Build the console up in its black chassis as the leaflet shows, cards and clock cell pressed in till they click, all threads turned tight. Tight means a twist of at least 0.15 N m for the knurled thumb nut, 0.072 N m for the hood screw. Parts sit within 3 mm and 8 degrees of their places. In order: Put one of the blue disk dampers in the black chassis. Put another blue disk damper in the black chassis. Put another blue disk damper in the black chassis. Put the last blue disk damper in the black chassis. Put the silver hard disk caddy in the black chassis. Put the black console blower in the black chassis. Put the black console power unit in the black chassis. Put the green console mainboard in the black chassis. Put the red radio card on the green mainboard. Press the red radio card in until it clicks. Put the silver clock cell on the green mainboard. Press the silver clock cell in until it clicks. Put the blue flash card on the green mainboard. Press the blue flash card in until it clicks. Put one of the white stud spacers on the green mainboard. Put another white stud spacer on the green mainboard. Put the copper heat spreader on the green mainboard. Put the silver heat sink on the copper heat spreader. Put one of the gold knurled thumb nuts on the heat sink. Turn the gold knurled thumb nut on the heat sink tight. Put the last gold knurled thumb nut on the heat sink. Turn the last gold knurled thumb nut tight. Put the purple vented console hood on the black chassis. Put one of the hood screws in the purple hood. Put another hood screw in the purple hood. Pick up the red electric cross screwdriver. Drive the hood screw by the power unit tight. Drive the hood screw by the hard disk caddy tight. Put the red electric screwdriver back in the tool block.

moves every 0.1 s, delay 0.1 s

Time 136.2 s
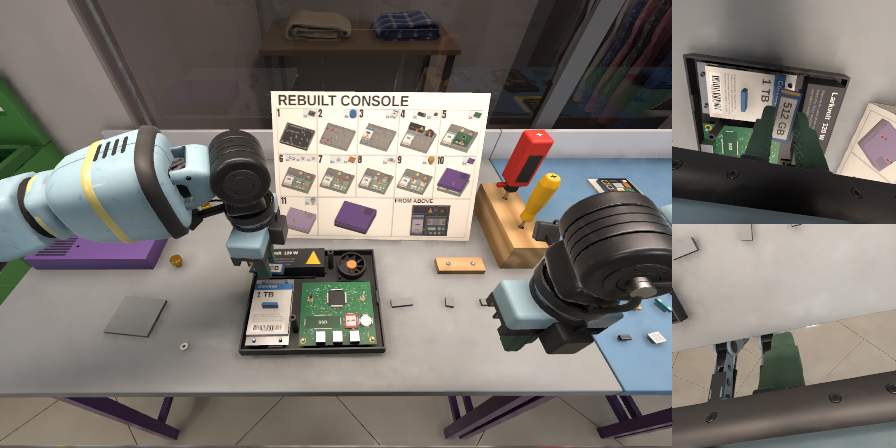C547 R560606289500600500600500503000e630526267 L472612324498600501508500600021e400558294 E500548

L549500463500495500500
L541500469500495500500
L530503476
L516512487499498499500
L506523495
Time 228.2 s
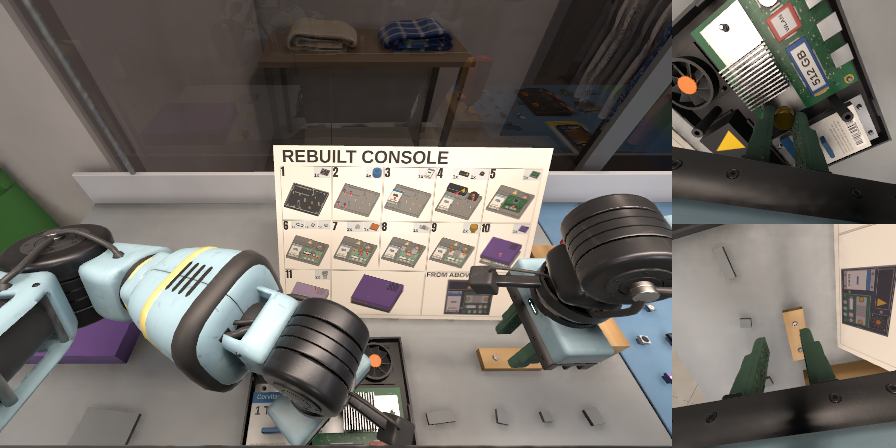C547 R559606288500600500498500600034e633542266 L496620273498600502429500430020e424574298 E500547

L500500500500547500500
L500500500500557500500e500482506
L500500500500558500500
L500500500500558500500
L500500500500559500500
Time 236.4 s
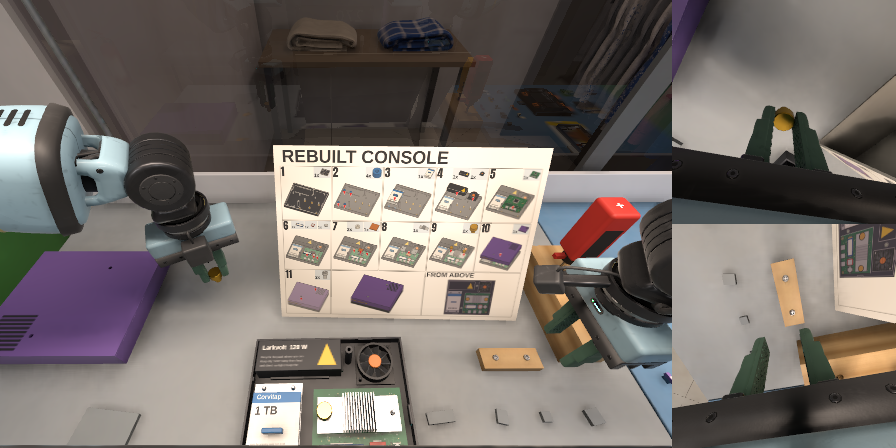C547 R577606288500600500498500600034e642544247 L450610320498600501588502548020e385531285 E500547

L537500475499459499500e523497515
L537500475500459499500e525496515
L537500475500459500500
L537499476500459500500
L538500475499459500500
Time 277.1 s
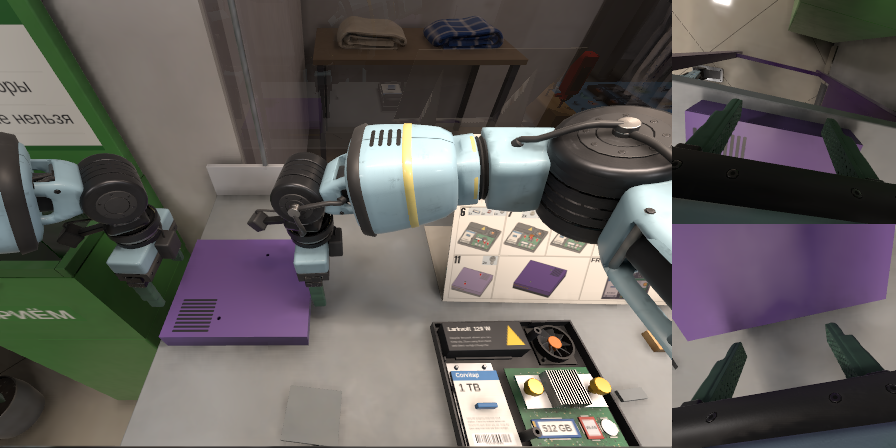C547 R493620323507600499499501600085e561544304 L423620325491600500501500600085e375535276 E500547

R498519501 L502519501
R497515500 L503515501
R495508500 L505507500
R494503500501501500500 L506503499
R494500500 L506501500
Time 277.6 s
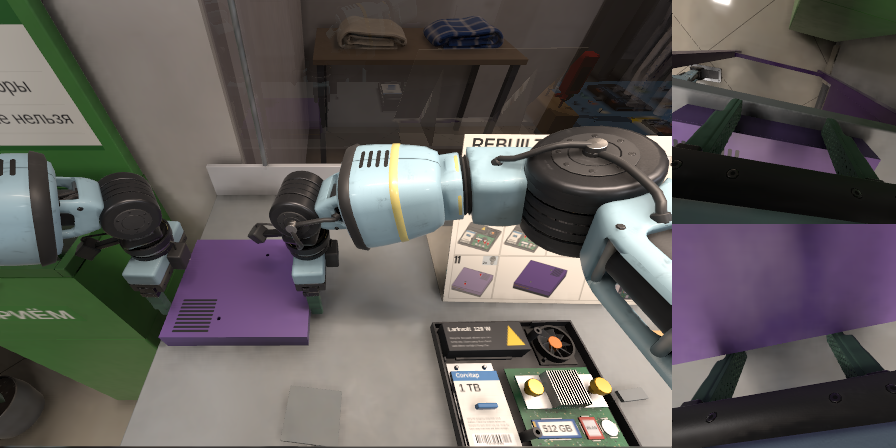C547 R491627323507600499499501600085e559548304 L424627325491600500501500600085e377538278 E500548

R494500500500500501500 L506501500
hold
hold
R494491499 L506492500
R495483500500500501500 L506484499500499499500
R498482504500496501500 L510482496501496499500e501489499
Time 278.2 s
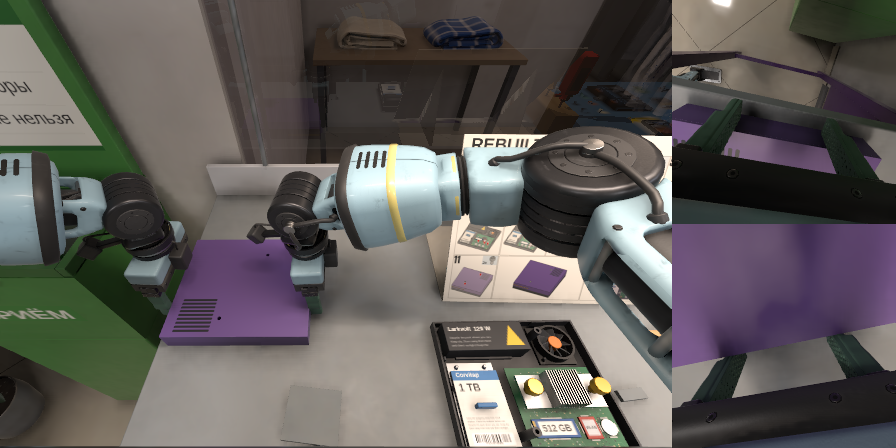C547 R491627323507600500499500600085e558548304 L424627325490600500501500600085e377538279 E500547

R503488508500492501500 L515488490500492499500
R507493513500487502500 L522493486500487499500
R510497517500483502500 L527497482500483499500
R510497519500482501500 L530498481501482499500
R508497518500482501500 L531498481501481499500
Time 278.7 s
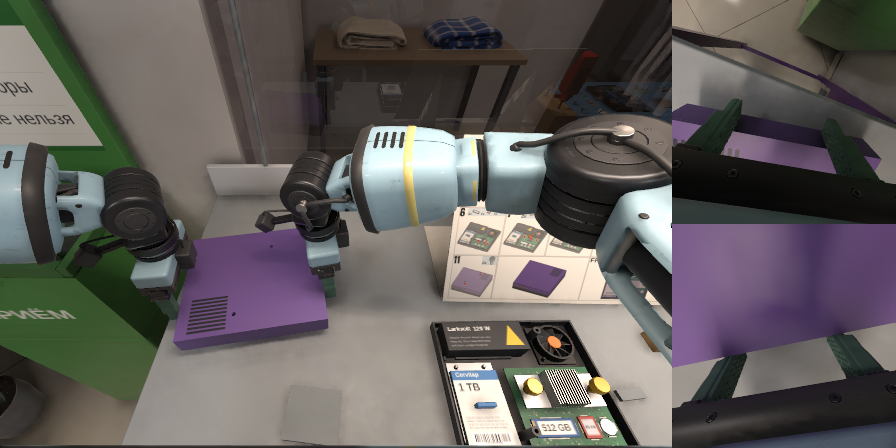C547 R496622330507600501481500598085e562546304 L431622319490599499482499598086e378536279 E500547

R507498517499481501500 L533498482500481498500
R506499516499481501500 L534498483500481498500e516497514
R504499515500482501500 L535498484501481499500
R503499514500482501500 L536497485501482499500
R502499513499481501500 L537497486501481498500
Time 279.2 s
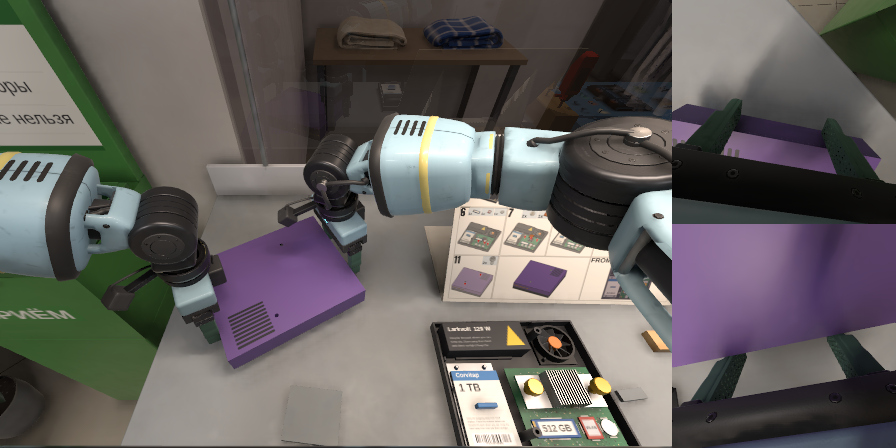C547 R503622340506600504448500585085e566546304 L446622308491599497449498586086e385535285 E500548

R501499512499481501500 L538498487501481499500
R500499511500481501500 L539498489501481499500
R500500510500481501500 L539498490501481499500e530500517
R499500508499481500500 L540498492501481499500e533500517
R498500507499481500500 L540498493501481499500
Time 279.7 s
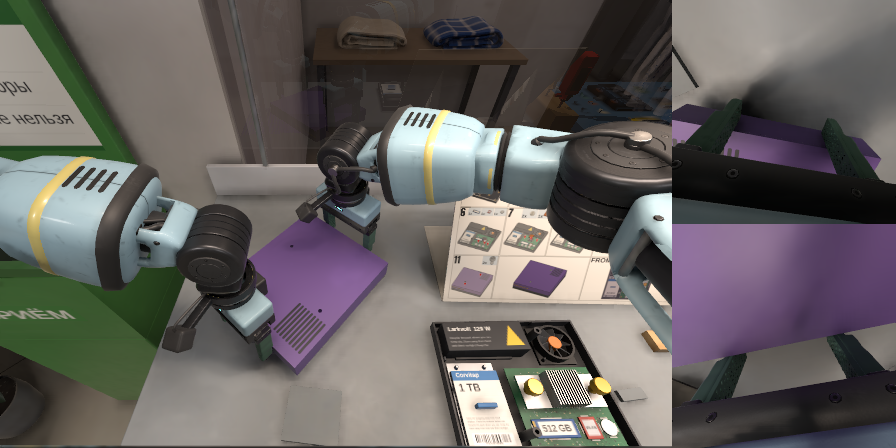C547 R506622349504600506422499562085e566547304 L465622300492600495423497563086e398537294 E500548

R497500505499481500500 L541498494501481499500
R497499504499481500500 L541498496502481499500
R497500502499481500500 L542498498502481499500
R497501501499481500500 L542498500501481499500e537502509
R497502500499481500500 L542499501501481499500
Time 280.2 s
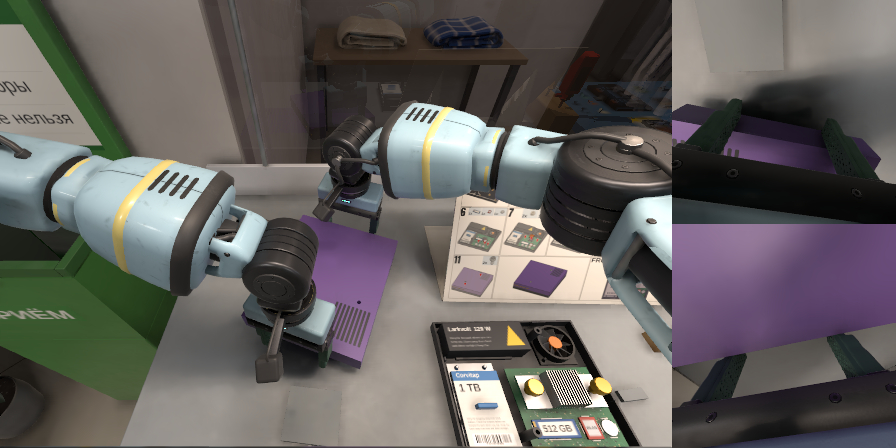C547 R507621354502600507406499535085e565548304 L483622295495600494407498536086e416539301 E500547

R497504498499482500500 L541502503502481500500
R497510496498484500500 L535508504502484500500
R498515496498488500500 L527513506501487500500
R497516495499493499500 L515513506
R498511495 L505509507502497500500
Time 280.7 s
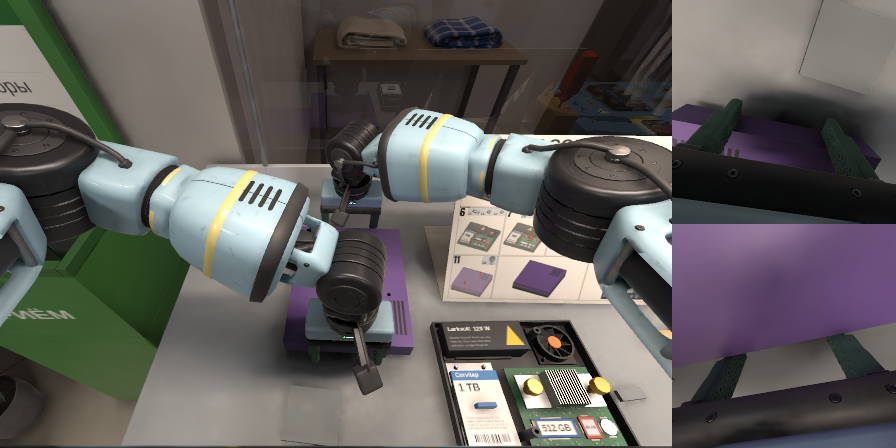C547 R507625356499600507400499502085e564551304 L505626293498600493400498503086e434544304 E500547

R498506494499499500500
R498503494 L499502506
hold
hold
R498501497 L499502504
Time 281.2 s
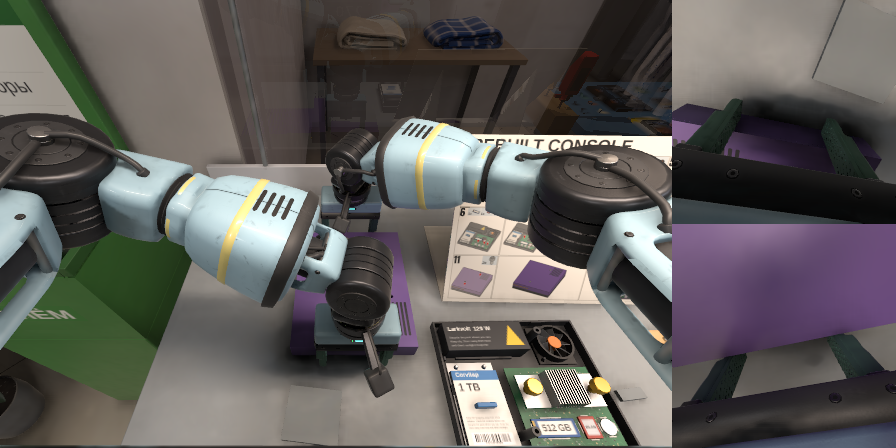C547 R507628357499600508400499500085e563553304 L506628293498600494400498501085e435546304 E500547

R498501500 L499502501
R499501502 L499502498500500500500
R500500505 L499501496
L500500496
hold
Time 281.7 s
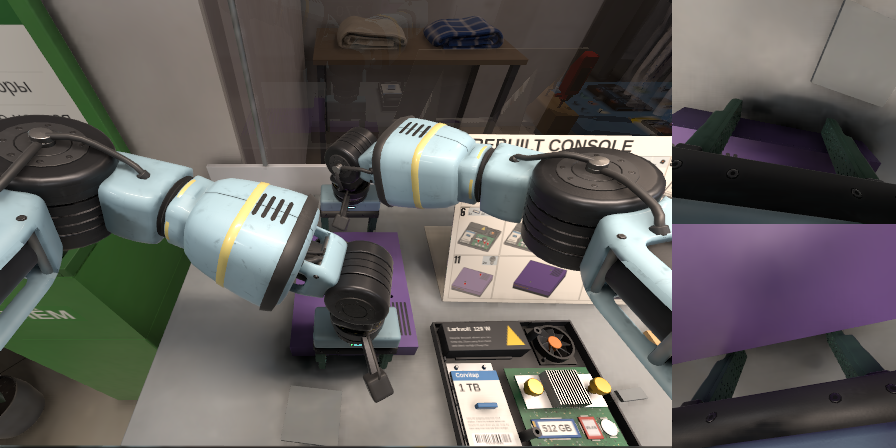C547 R506628358499600507400499499085e562553303 L506628292498600495400498501085e435546304 E500548

hold
hold
R500491500
R500479500
R499466499500502500500
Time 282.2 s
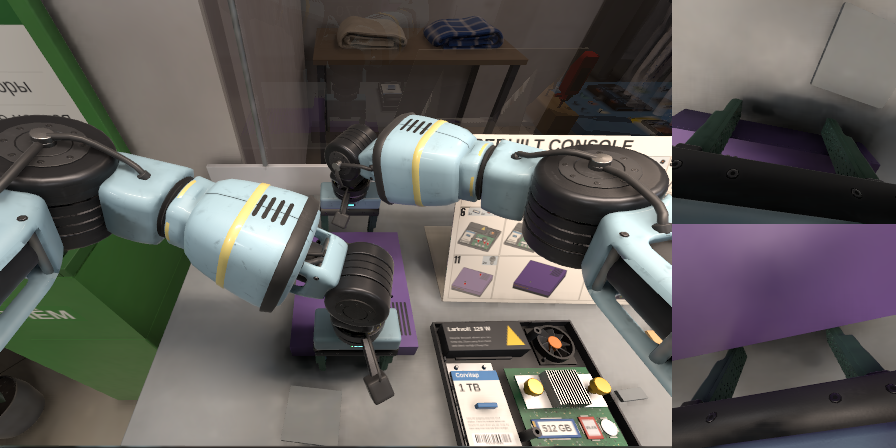C547 R506625358499600507400499499085e562553303 L506628291498600495400498501085e436546304 E500548

R499461495499506500500
R496469487499518501500
R493484478499529502500e509484500
R491495471498537502500e507489500
R491498468497542502500e507492499
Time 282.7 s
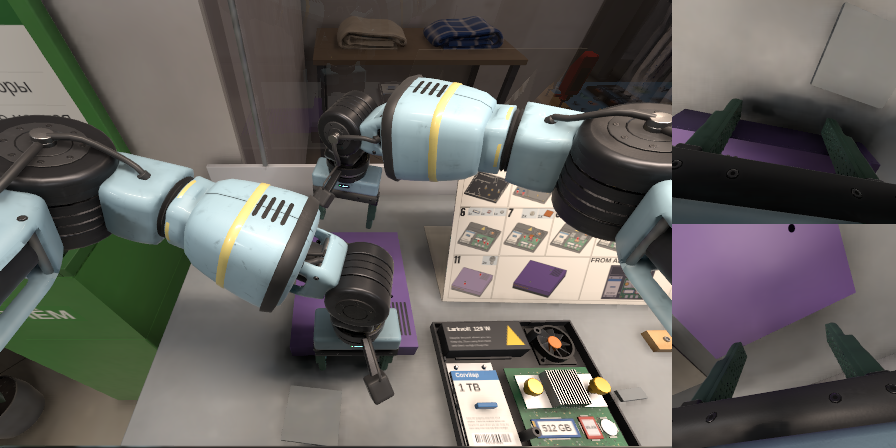C547 R504611351500600506405498531085e566543304 L506628291498600495400498501085e436546304 E500548

R490500467498544502500
R490500467498544502500
R490501467497544502500
R491500470498541501500 Le502494500
R494500481499526500500 Le507482500
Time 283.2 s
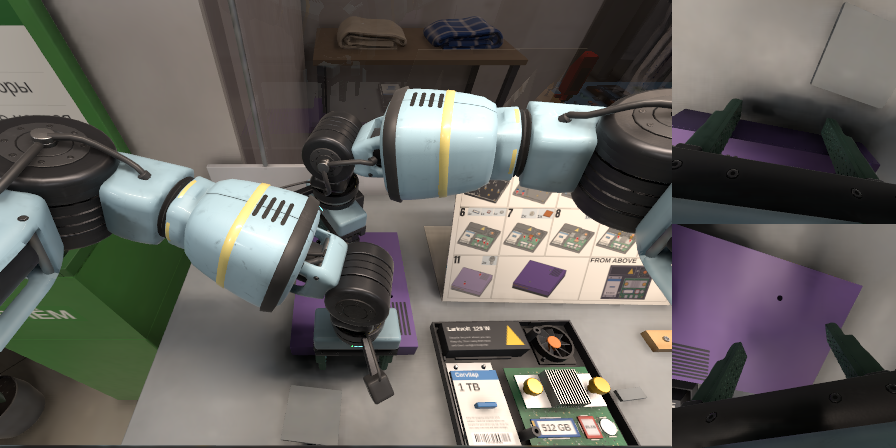C547 R499611333499600502457498590085e569540304 L506628292498600495400498501085e436546304 E500547

R498500493499510500500 Le513471499
Le518465497
Le519466495
R500500500 Le519470494
Le521471492
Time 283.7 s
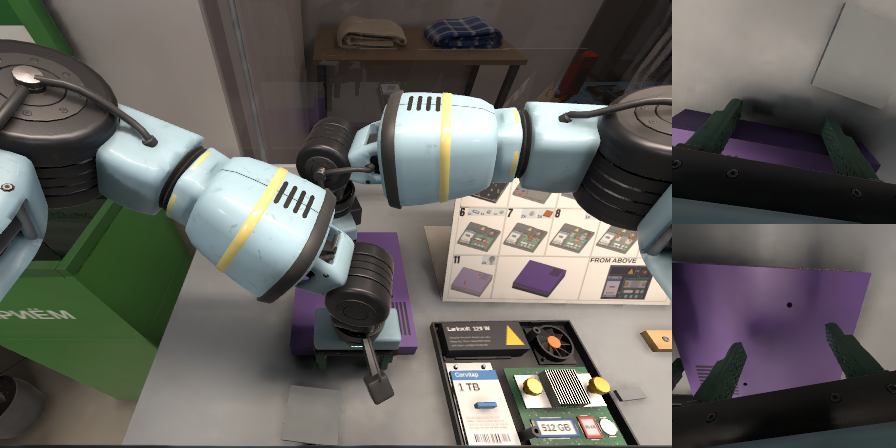C547 R498611330500600501472499596085e569539304 L506628292498600495400498501085e443532303 E500548

Le523472490
L500499500e523471488
R499500497500503500500 L500499500e522477488
R496500486499518501500 L500490500e506483493
R491499474499534501500 L500479501e493487497
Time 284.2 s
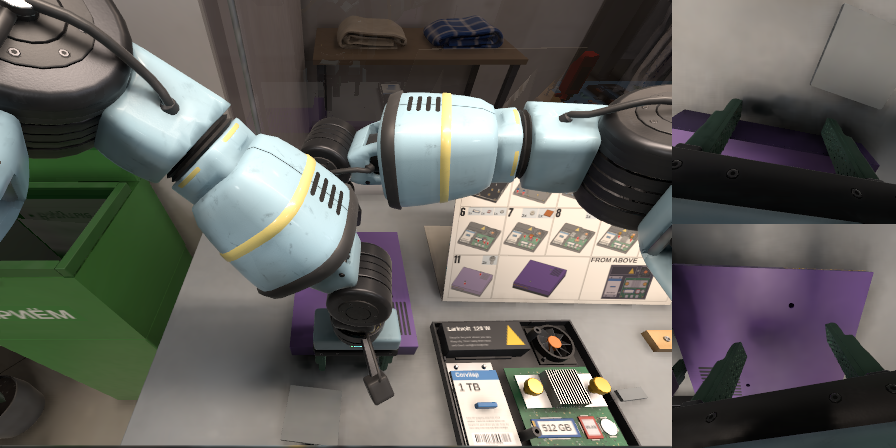C547 R497611329500600501477499597085e569539304 L506627292498600495400498502085e454517298 E500548

R490502467498542500500e500498500 L498469501500501500500e485483496
R490498472499538500500e495492500 L499460503501503500500e486474491
R496501484498522500500e496495500 L500474501500503500500e492483493
R499500495499507500500
hold
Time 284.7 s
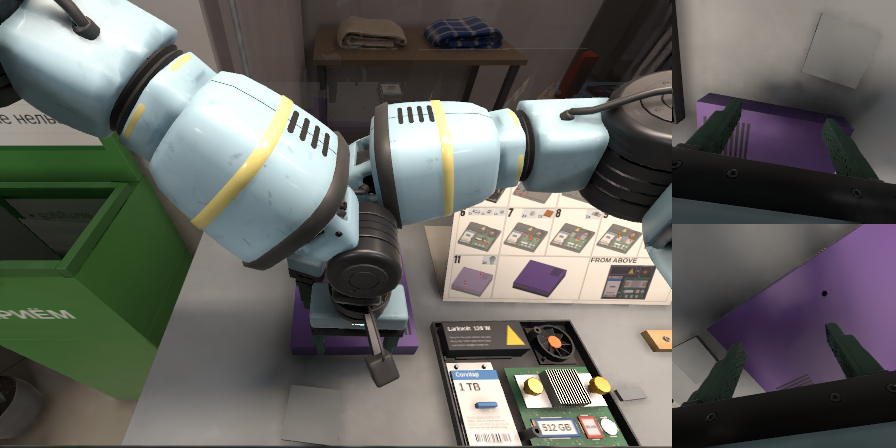C547 R494611316499600498532502595085e568536304 L506613292498600495400499505085e449507295 E500547

hold
R500499500
hold
L499500499
R500500500
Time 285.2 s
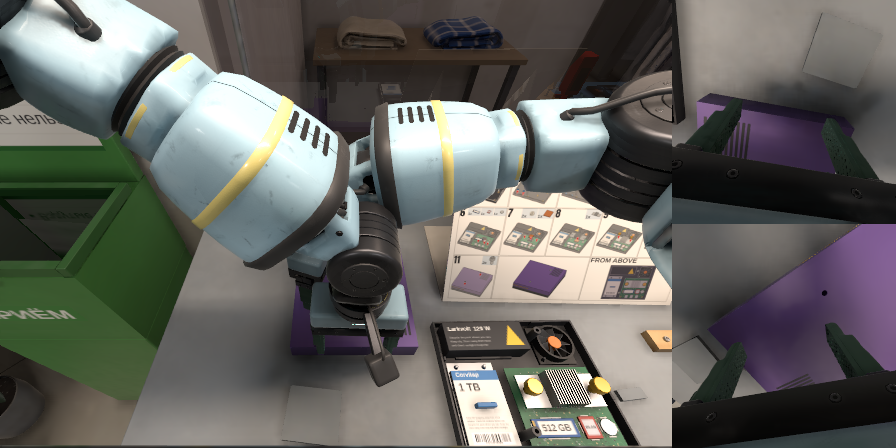C547 R494611316499600498532502595085e568536303 L506613292498600495400498504085e449507294 E500547

hold
hold
R505500506500499500500 L492500497500501500500
R510500513500497500500 L484500495500503500500
R516500521500495500500 L478500494500504500500
R520500526500494500500 L473500496500507500500
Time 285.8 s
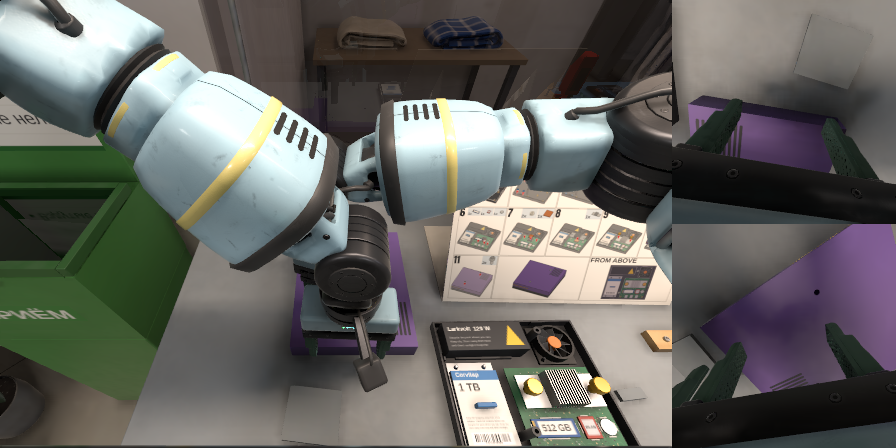C547 R496611319499600498530502595085e569536303 L503613291498600495400498506085e447506294 E500547

R523500530500494500500 L468500507500516500500e471499501
R522500528500494499500 L464500519500526500500e460507504
R521500520500499499500 L458500529499534500500e443522507
R519501508500506500500 L453499536500540500500e431537507
R517504487500517500500 L451500538500542501500e430547501
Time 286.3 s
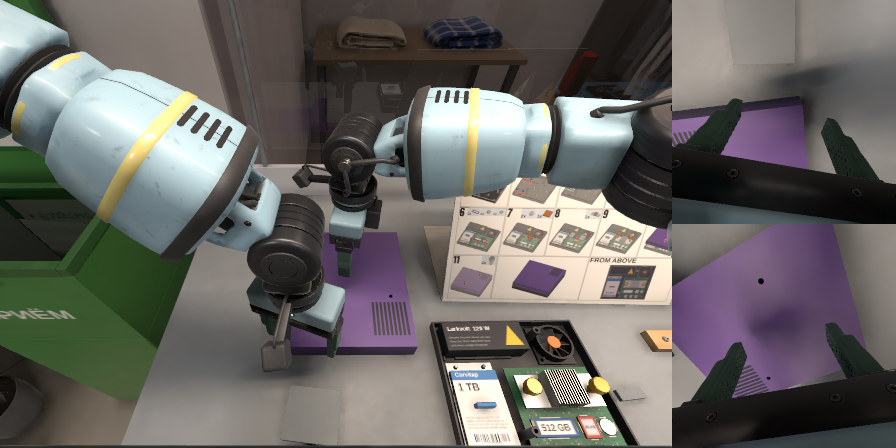C547 R507611332500600498522502598085e576538303 L484613297496600495409499542085e427509296 E500547

R514503471501525500500 L453499538501541501500e440544494
R511504470501523500500 L454499537501540500500e448539488
R507503478500517500500 L456500535500539500500e460526486
R503501488499510500500 L464500529500532501500e477510489
L476500520501522501500e488501493
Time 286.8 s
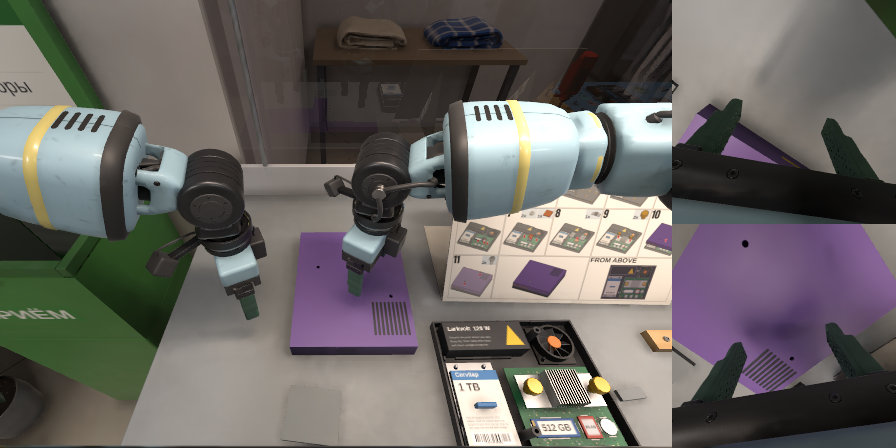C547 R514612323499600499552501585085e586536301 L461612315493600498456499590085e396530292 E500547

L488500511501512500500
hold
R500499500
hold
hold
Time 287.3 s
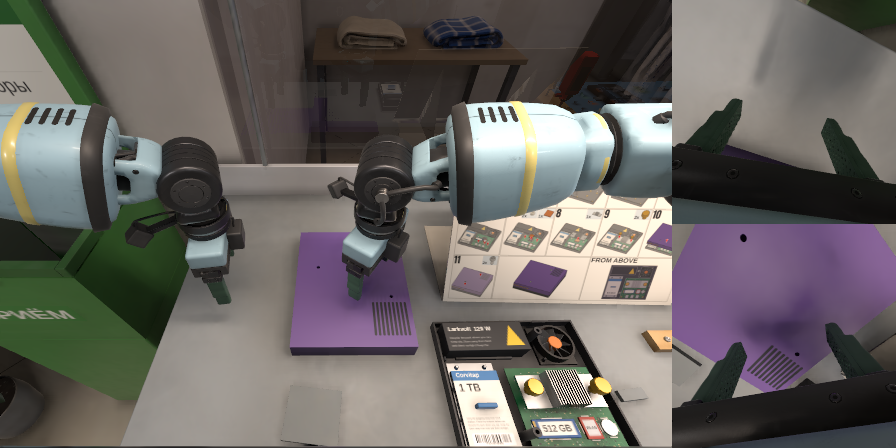C547 R514612320499600498557502582085e586536300 L452612322492600499483499599085e392530290 E500547

hold
R500501500
L501499501
R500501501
hold
hold
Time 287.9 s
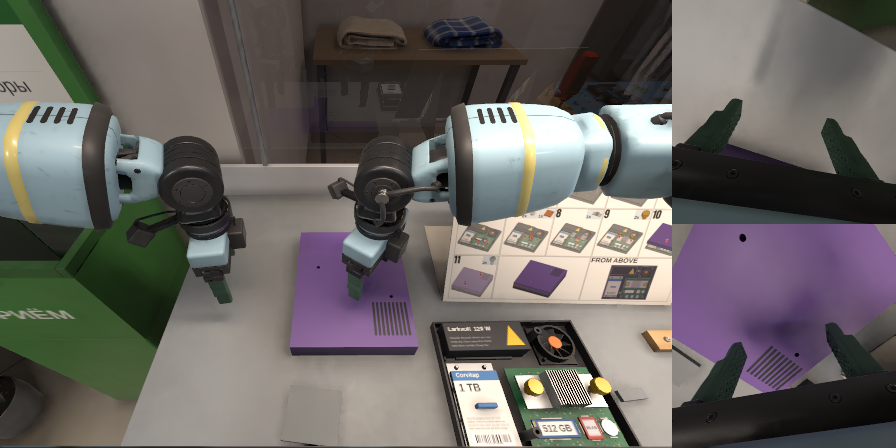C547 R514613321499600498557502582085e586536300 L452612322492600499483499599085e392530290 E500547

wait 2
Le497511500
Le494519499
Le494521499
Le496516499
hold
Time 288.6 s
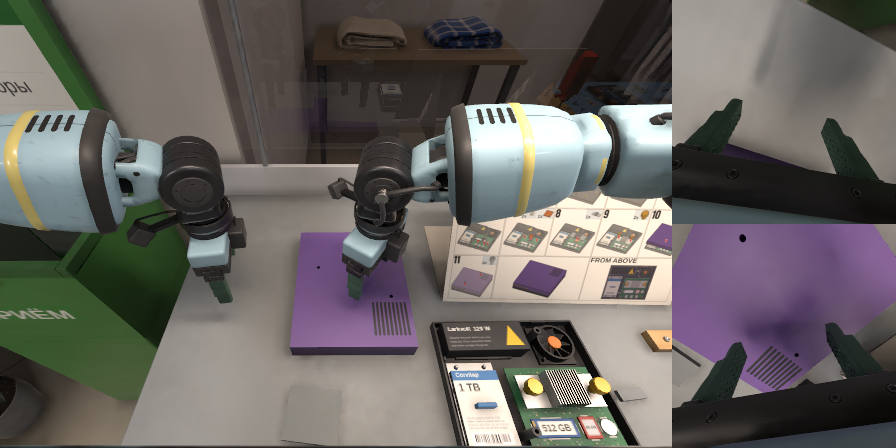C547 R514613321499600498557502582085e586536300 L452612323492600499483499599085e390536289 E500547

hold
hold
hold
B500495500
B500488500
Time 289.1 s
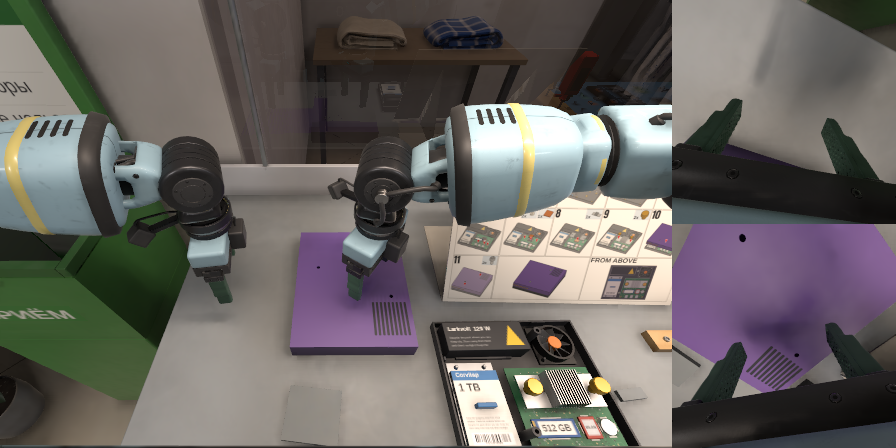C547 R514613321499600498557502582085e586536300 L452612322492600499483499599085e390538289 E500547

B500480500
L502500500500501501500 B499474500
B499470500
B500470500
B500473500
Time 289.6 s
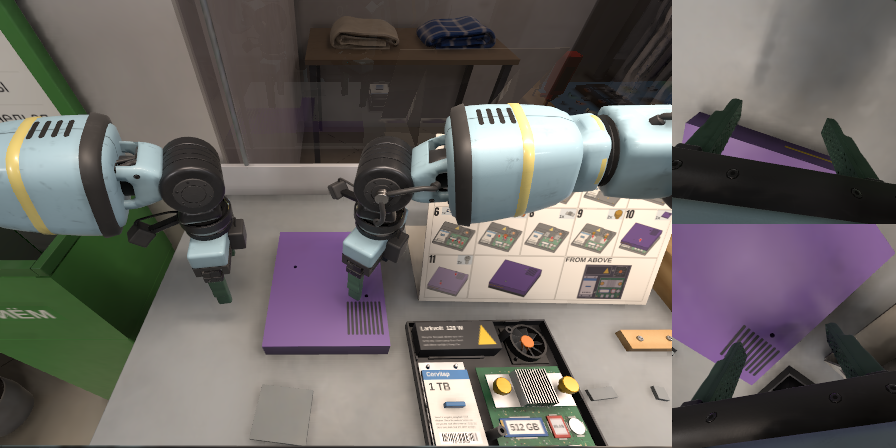C547 R514613321499600498557502582085e584536300 L452612323491600499484499599085e388538289 E500548

B500478500
L499500500 B500485500
hold
hold
hold
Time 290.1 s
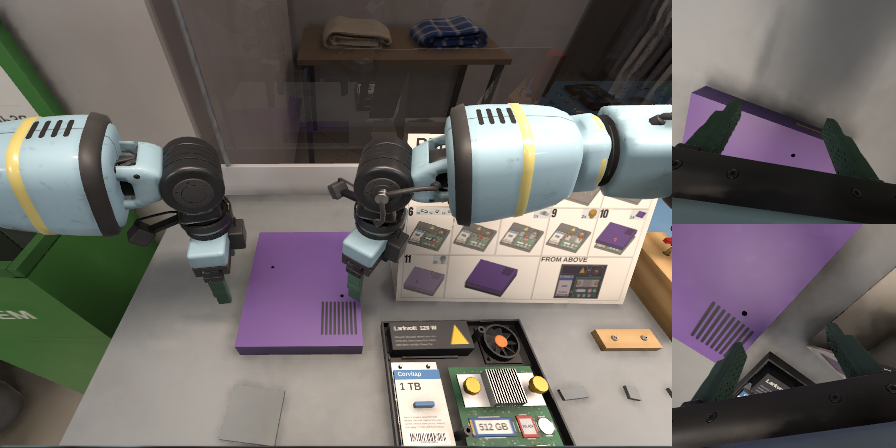C547 R514613321499600498557502582085e585536300 L452612322491600499484499599085e389538289 E500547

hold
hold
hold
hold
hold
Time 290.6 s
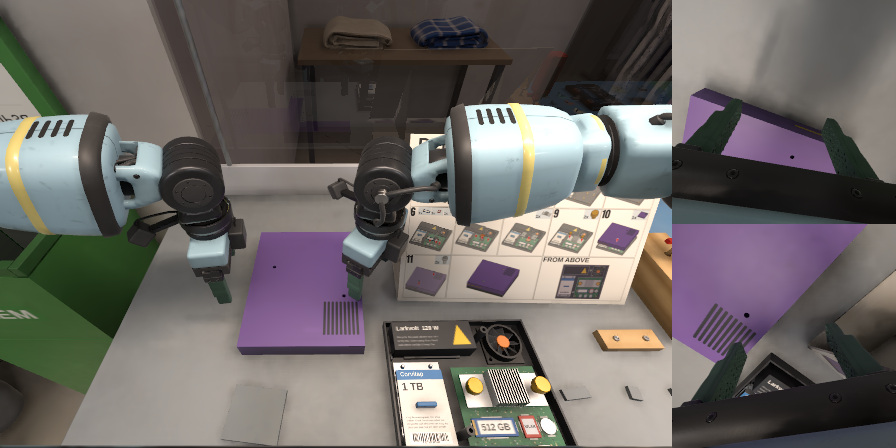C547 R514613321499600498557502582085e586536300 L452612322491600499484499599085e390538289 E500547

R494500494500505500500 L504500505500506500500
R488500486499512500500 L510500511500515499500
R478500475498521499500 L517500519500526499500
R469500465498530499500 L523500526500534499500
R463500459498535498500 L526500530500539499500e529501516
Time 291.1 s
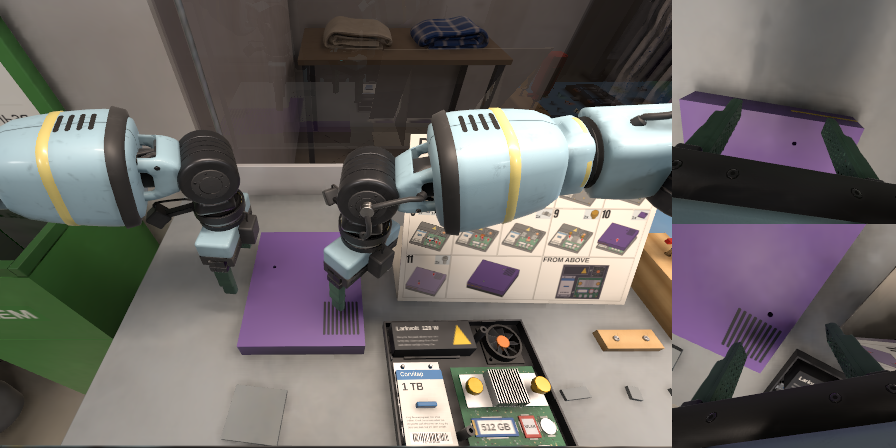C547 R507613313499600496575503567085e582536301 L457612329492600501512500599085e394539292 E500547

R462500458498536498500 L527500531500541499500e531501515
R464499459498536498500 L527500531500542499500e531504514
R467500463498533499500 L528500531501542499500e531505512
R476504473498524499500 L528501531501541500500e533506511
R486508484499514499500 L527498532502541500500e534505509
